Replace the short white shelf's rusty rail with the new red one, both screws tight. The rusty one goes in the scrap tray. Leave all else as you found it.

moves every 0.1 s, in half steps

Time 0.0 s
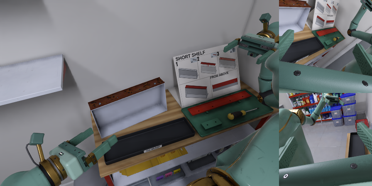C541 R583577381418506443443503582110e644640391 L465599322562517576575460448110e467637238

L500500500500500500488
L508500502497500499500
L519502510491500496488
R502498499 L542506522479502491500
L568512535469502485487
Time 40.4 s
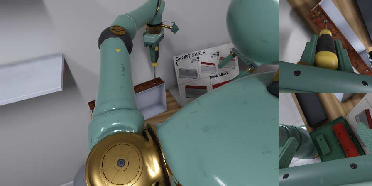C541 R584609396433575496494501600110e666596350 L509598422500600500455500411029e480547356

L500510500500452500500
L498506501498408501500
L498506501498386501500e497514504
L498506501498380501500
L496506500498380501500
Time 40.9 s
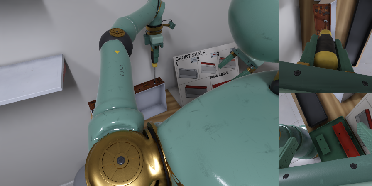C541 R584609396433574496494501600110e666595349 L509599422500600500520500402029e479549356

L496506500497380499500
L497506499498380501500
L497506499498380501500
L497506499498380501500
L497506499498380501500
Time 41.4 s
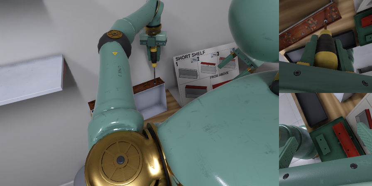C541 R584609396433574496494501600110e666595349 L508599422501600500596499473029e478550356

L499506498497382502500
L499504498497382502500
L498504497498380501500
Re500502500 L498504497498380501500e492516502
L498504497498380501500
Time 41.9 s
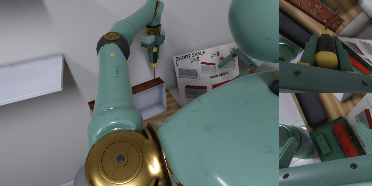C541 R584609396433574496494501600110e666595349 L508599422500600500560499580029e477552356

L501504497498380501500
L501504497497380499500
L501504497497380499500
L501504497497380499500
L502504499497380499500
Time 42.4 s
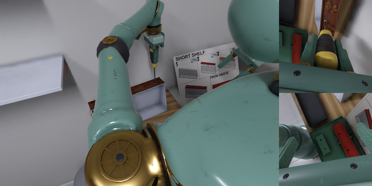C541 R584609396433575496494501600110e665595349 L508599421500600500456500590029e477554357

L502504499497380499500
L502502499498388501500
L500496500498428501500
L500488500499480498500
L499488498500544500500
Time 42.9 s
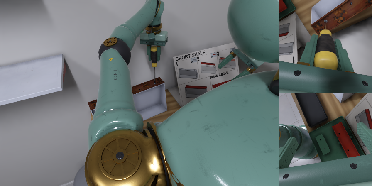C541 R584609396433574495494501600110e665595349 L508598421501600500407501537029e477555357

R499498498 L498494497503592501500
L499498498502614499500
L498498501502616499500
L498498501502616499500
L497498499502618499500
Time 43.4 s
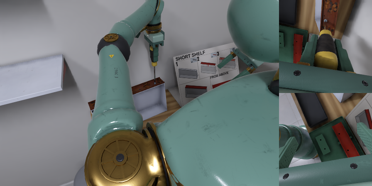C541 R584609396433575496494501600110e665595349 L508597421500600500478500598029e477552356

Re500500500 L498498501502618499500e503498501
L498498501502618499500
L501500502502618499500
L501498502502620499500
L502498499502618499500
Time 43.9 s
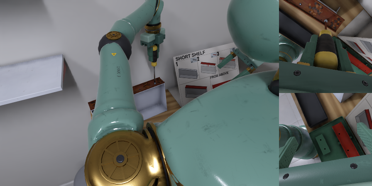C541 R584609396433575495494501600110e665595349 L508597422500600499570500572029e479550356

L502498499503618498500
L500498500503618498500
L500498500502618499500
L503498501502618499500
L504500500502618499500
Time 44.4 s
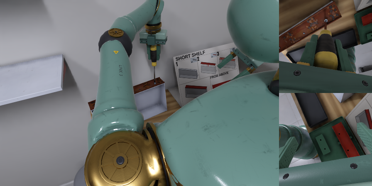C541 R584609396433575496494501600110e665595349 L508597422500600500592500460029e479548356

L502500499502618499500
L501498497502618499500
L501498497502618499500
L501498497502618499500
L501498497502618499500
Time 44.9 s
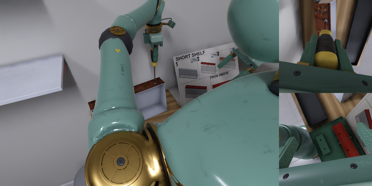C541 R584609396433575496494501600110e665595349 L509597422500600500506500400029e480547356

L501498497502610499500
L501498497500570500500
L499498498500526500500
hold
L499500498500500500500
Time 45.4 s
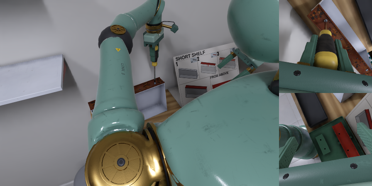C541 R584609396433574496494501600110e665595349 L509597422500600500455500411029e480546356

hold
L502500499
L502500499
L501506497
L501512497500492500500
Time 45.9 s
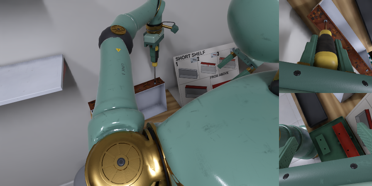C541 R584609396433574496494501600110e665595349 L509598422500600500455500411029e480546356

L500510500500452500500
L500506500498408501500e500516504
L499506503497386499500
L498506501497382499500
L498506501498380501500
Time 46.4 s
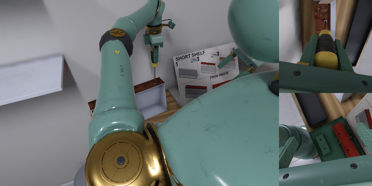C541 R584609396433575496494501600110e665595349 L509598422500600500530500405029e480549356

L498506501498380501500
L497506499498380501500
L497506499498380501500
L497506499498380501500
L497506499498380501500
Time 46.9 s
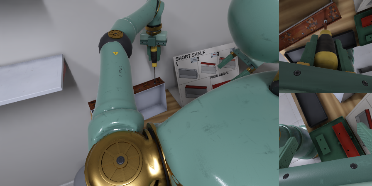C541 R584609396433575496494501600110e665595349 L508598422500600500599500484029e479550356

L496504497498380501500
L496504497498382501500
L498504497498380501500
L498504497497380502500
Re500500500 L499504498496380500500e499516503
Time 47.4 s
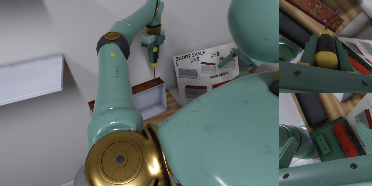C541 R584609396433574496494501600110e665595349 L508598422500600500559499581029e477551356

L501504497497380499500
L501504497498380501500
L501504497498380501500
L501504497497382499500
L501504497497382499500
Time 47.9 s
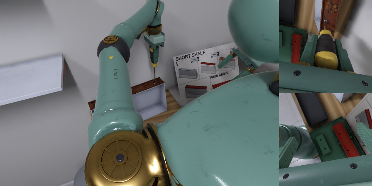C541 R584609396433574496494501600110e665595350 L508598421500600500455500590029e477554357

L502504499497380499500
L502502499497388499500
L502496499498428501500
L500488500500480500500
L499488498500544500500
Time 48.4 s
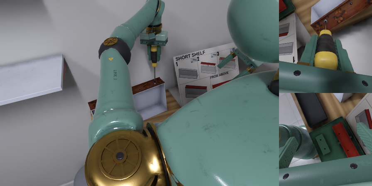C541 R584609396433575495494501600110e665595350 L508598421500600500407500536029e478555357

L498494497502592499500
L499498498502614499500
L498498501502618499500
L498498501502618499500
L498498501502618499500
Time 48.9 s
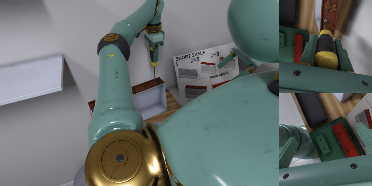C541 R584609396433575496494501600110e665595350 L508597421500600500468500595029e477552356

L498498501502618499500e503496498
L500498500502618499500
L500500500502618499500
L501498502502618499500
L501498502503618498500
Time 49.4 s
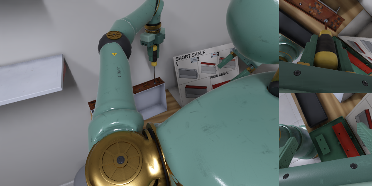C541 R584609396433575496494501600110e665596350 L508597422500600499570500571029e479550356

L503498501503618498500
L500498500502618499500
L502498499502618499500
L502498499502618499500
L502498499502618499500
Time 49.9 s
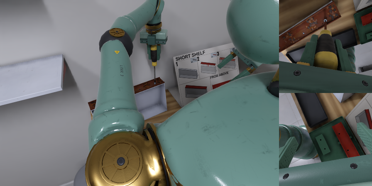C541 R584609396433575496494501600110e665596350 L508597422501600500595499470029e480548356

L502498499502618499500
L501500497502618499500
L503500496502618499500
L501498497502618499500
L501498497502618499500
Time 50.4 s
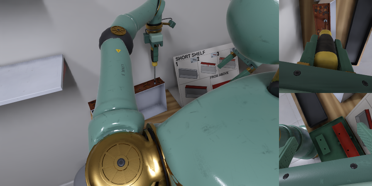C541 R584609396433575496494501600110e665596350 L509597422500600500506500400029e480547356

L501498497501610497500
L501498497499570498500
L499498498500526500500
hold
hold
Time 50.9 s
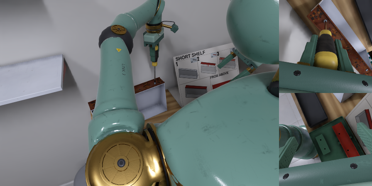C541 R584609396433574495494501600110e665596350 L509597422500600500454500411029e480546356

L500506500
L500514500500492500500
L500512500500452500500
L500506500498408501500e497514502
L499506503498386501500
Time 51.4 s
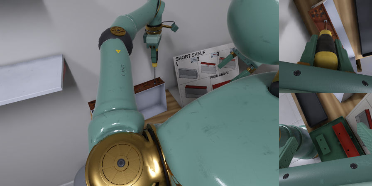C541 R584609396433575496494501600110e665596350 L509598422500600500487500401029e480548356

L499506503498380501500
L498506501498380501500
L498506501498380501500
L496506500498380501500
L497506499498380501500
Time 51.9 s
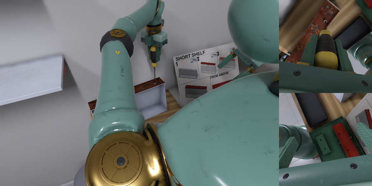C541 R584609396433574496494501600110e665595350 L508598422500600500583499444029e480549356

L497506499498382501500
L497506499498382501500
L496506497498380501500
L496506497498380501500
Re500498500 L499506498497380502500e495516503
